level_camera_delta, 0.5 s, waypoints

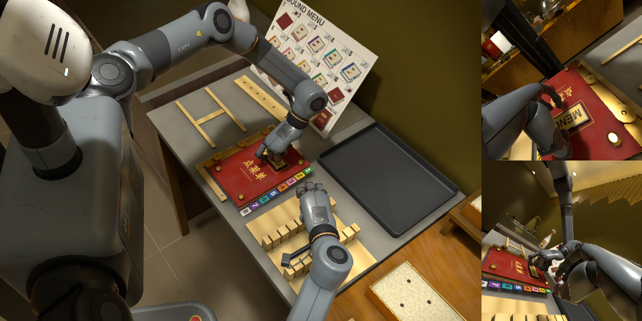R 148 890 556, -4 77 64, -5 -64 77, 12, tips 17 32 123, 25 61 125, 6 61 124, -14 61 121. L 95 988 779, 2 100 5, 79 -5 62, 25, tips 16 -18 108, 26 -74 109, 6 -45 63, -14 -43 56. Base. Camera 1042, -1 79 61, 100 1 0

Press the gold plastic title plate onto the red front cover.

R499500500500500500499t500500500i500501500m500499500r500499500 L455443515498471500514t501510508i500491508m500501511r500503509 B500500500
